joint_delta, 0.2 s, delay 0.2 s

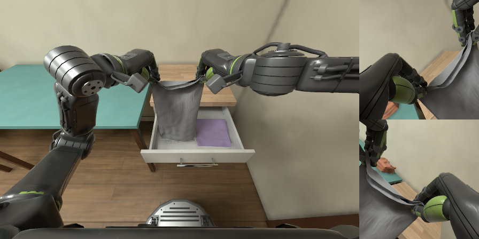R joints 127 49 -106 132 45 -53 83, 471 -69 1080, 51 24 -83, 75 35 56, 0, tips 16 40 125, 20 53 126, 3 50 127, -13 47 122, -28 49 109. L joints 59 24 -25 132 36 -97 33, 472 81 1079, 50 -23 -83, -76 34 -55, 0, tips 15 -37 125, 22 -50 126, 4 -49 126, -13 -47 122, -27 -49 109. Torso joints 318. Base. Head 0 48. Camera 101 0 1285, 67 0 -74, 0 -100 0

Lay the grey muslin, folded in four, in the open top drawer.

R480492496497478493509500t501521492i500489496m501492496r500501500l500500500 L471508496502486526493500t502478492i498512495m500505497r500500500l500499500 B500500500
